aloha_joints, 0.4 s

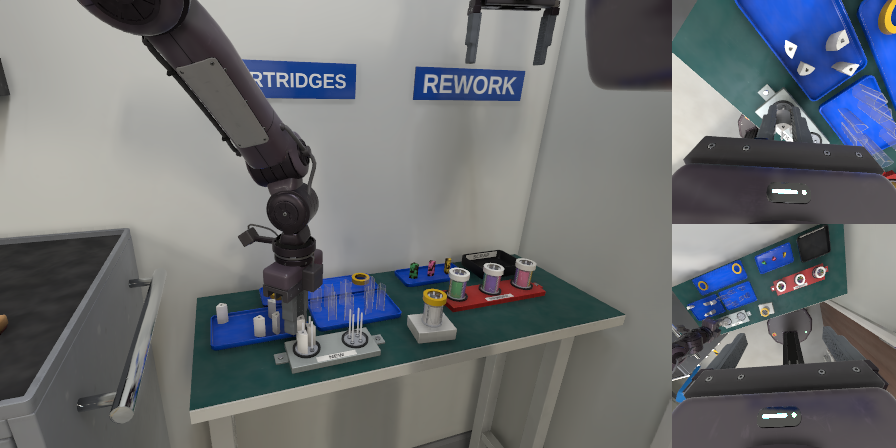R joints 153 -5 -137 100 -25 54 -160, 443 30 496, 0 0 -100, 0 -100 0, 110. L joints 42 71 -89 95 -46 -17 -15, 327 389 61, 0 0 -100, 85 -52 0, 20. Torso joints 923. Base. Camera -216 367 439, 94 -8 -34, -8 -100 2
[0.739, 1.248, -1.559, 1.659, -0.796, -0.303, -0.261, 0.19, 2.677, -0.087, -2.388, 1.741, -0.445, 0.949, -2.789, 1.00, 0.923, 0.000, 0.000, 0.000]

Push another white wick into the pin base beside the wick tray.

[0.725, 1.229, -1.565, 1.631, -0.773, -0.301, -0.273, 0.16, 2.677, -0.088, -2.388, 1.740, -0.445, 0.949, -2.788, 1.00, 0.923, 0.000, 0.000, 0.000]
